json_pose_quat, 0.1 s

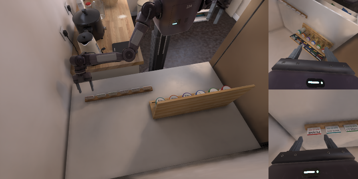R 355 -762 90, 57 -7 -82, 12 99 0, 76. L 332 65 413, 46 -45 -76, -9 84 -54, 80. Base. Camera 884 -531 862, -49 10 -87, 28 96 -4
{"right": {"position": [0.355, -0.762, 0.090], "rotation": [0.303, 0.056, 0.951, -0.017], "gripper": 0.076}, "left": {"position": [0.332, 0.065, 0.413], "rotation": [0.218, -0.110, 0.933, -0.265], "gripper": 0.080}, "base": [0.000, 0.000, 0.000]}

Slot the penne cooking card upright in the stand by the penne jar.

{"right": {"position": [0.362, -0.761, 0.081]}, "left": {"position": [0.332, 0.066, 0.413], "rotation": [0.217, -0.110, 0.933, -0.266]}}
